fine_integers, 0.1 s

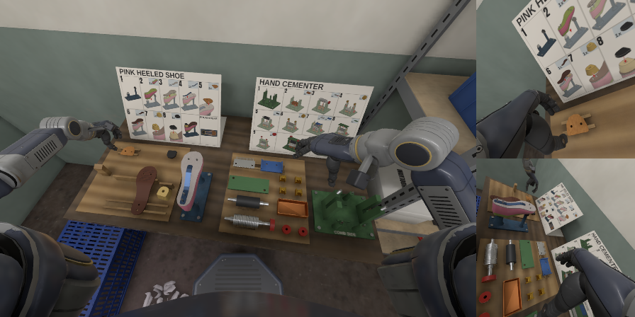R 362 -203 251, 0 0 -100, 76 64 0, 96, tips 15 -12 123, 21 106 124, 4 106 125, -13 107 122, -28 104 102. L 579 494 87, 0 -1 -100, -99 -15 0, 45, tips 15 -17 124, 23 -77 126, 6 -77 125, -10 -40 66, -21 -39 60. Base. Head 0 57. Camera 104 1 697, 54 0 -84, 0 -100 0
36222,-20287,25132,-13249,-28478,65,9600,1495,-1203,12307,2111,10565,12424,395,10633,12532,-1254,10669,12162,-2814,10436,10222,57859,49381,8690,23758,-20482,123,4515,1494,-1671,12431,2333,-7677,12557,609,-7693,12535,-960,-4022,6615,-2141,-3882,5978,0,0,0,6,9938

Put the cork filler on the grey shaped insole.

36208,-20287,25132,-13246,-28483,60,9600,1492,-1200,12307,2112,10562,12425,393,10631,12533,-1256,10666,12164,-2815,10434,10224,57908,49367,8271,23786,-20553,76,4522,1509,-1707,12439,2331,-7657,12555,609,-7676,12546,-967,-3967,6608,-2124,-3872,5950,1,5,-1,7,9929
